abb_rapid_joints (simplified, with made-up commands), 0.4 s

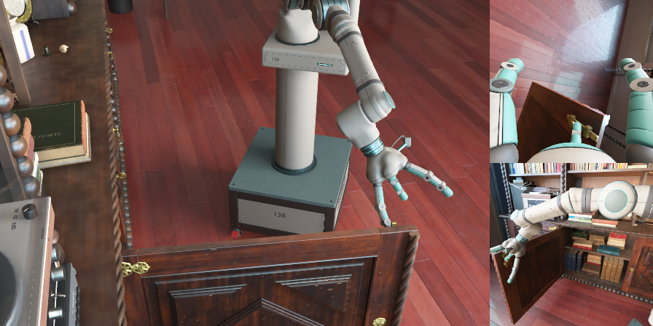R joints -28 74 4 31 42 47 -17, 764 488 777, 19 65 -74, 88 22 42, 184, tips 0 -106 179, 91 53 179, -85 66 177. Camera 1996 415 1763, -77 -25 -59, -29 96 -2
MoveAbsJ [-27.8,74.0,4.1,31.3,41.8,46.5,-17.4], v10, fine, tool0;
g_MoveTo 184.5;
Set_thumb [0.0,-105.6,178.9];
Set_index [91.3,52.7,179.0];
Set_middle [-85.1,65.9,177.4];

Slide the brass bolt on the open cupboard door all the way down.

MoveAbsJ [-27.3,76.2,5.2,31.1,44.6,47.1,-18.7], v150, fine, tool0;
Set_index [91.2,52.7,179.0];
Set_middle [-94.9,47.4,178.7];
